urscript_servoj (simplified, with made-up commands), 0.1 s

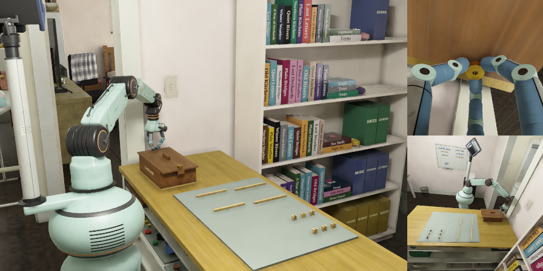R joints 39 59 53 4 64 -122, 515 -423 919, 0 0 -100, 16 99 0, 19, tips 0 -17 146, 15 8 146, -15 10 147. Torso joints 304. Base. Camera -1493 242 1586, 87 -41 -28, -43 -90 -1
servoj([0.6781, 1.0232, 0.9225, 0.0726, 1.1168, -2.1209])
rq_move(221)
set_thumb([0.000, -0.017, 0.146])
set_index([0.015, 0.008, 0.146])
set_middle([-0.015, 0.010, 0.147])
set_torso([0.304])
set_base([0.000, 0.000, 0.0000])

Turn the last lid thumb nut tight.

servoj([0.6779, 1.0223, 0.9245, 0.0717, 1.1150, -1.6493])
rq_move(248)
set_thumb([0.000, -0.009, 0.142])
set_index([0.003, 0.003, 0.140])
set_middle([-0.004, 0.002, 0.140])
